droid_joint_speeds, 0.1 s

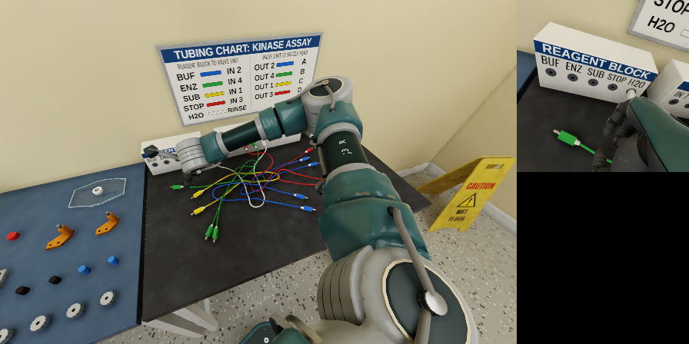R joints 99 48 -116 107 -130 62 -63, 598 -156 41, 13 29 -95, 81 -58 -6, 10, tips 18 30 106, 18 65 108, 7 44 74, -10 40 66, -21 39 59. Torso joints 662. Base. Head -41 46. Camera 115 -56 534, 53 -45 -72, -65 -76 0

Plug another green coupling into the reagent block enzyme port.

[-0.07, -0.16, 0.03, -0.13, 0.00, 0.00, 0.04, 0.90, 0.000, 0.000, 0.000, 0.000, 0.000, 0.000, 0.000, 0.000, 0.000, 0.000, 0.000, 0.000, 0.000, 0.000, 0.000, 0.000, 0.000, 0.000, 0.00, 0.00, 0.00]
